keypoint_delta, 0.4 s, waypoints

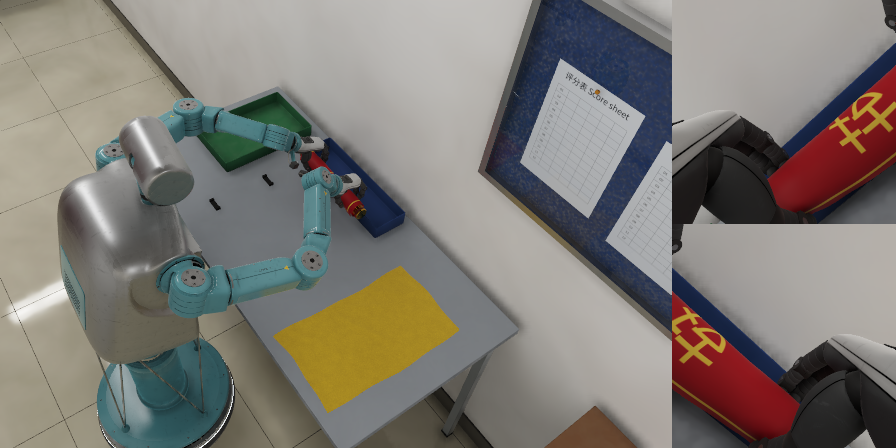R 119 1444 1307, 16 98 12, 80 -20 56, 40, tips 16 12 124, 21 66 126, 4 67 126. L 11 1445 1457, 17 98 12, -80 20 -57, 39, tips 15 -15 125, 21 -69 126, 4 -70 126. Base. Camera 2324, 4 77 64, 100 -5 0

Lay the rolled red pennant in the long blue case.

R500500500511497509488503493t500520497i500486496m500494497 L500500500512497509488503492t502479496i500511497m500507497 B513502501
